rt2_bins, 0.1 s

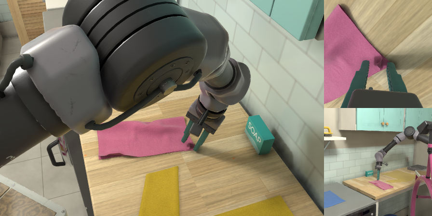R 427 543 872, -24 3 -97, 96 -11 -25, 28. Camera 600 5 1514, -32 66 -68, 89 45 2

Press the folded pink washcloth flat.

0 130 127 128 126 118 128 166
